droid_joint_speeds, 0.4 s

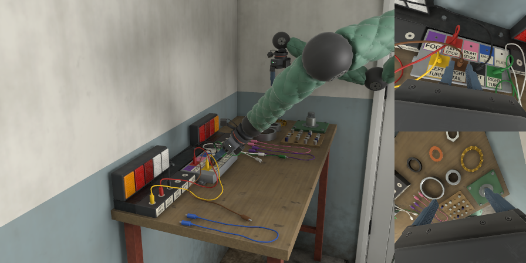R joints 50 5 -36 79 34 -116 39, 888 5 255, 0 0 -100, 0 -100 0, 110. L joints 51 77 -88 102 13 -42 94, 717 643 66, 66 27 -70, 39 -92 2, 28. Torso joints 900. Camera -273 1626 604, 71 -64 -30, -67 -74 -3

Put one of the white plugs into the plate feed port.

[0.00, 0.00, 0.00, -0.01, 0.00, 0.01, 0.00, 0.00, 0.19, 0.20, 0.10, 0.33, 0.80, -0.17, -0.49, 0.75, 0.000]
